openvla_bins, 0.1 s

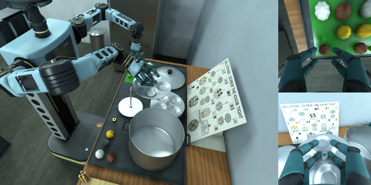R 69 -59 760, 81 57 18, -34 69 -64, 27, tips 19 -22 131, 19 21 131, -19 15 132, -19 -15 132. L -25 -257 1170, -6 67 74, -27 70 -66, 38, tips 19 27 131, 19 -27 131, -19 -27 131, -19 27 131. Base. Camera 1556, 5 -67 -74

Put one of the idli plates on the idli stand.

108 129 127 128 128 128 61 128 128 128 128 128 128 128 128 128 128 128 128 128 128 128 128 128 128 87 128 128 128 128 128 128 128 128 128 128 128 128 128 128 128
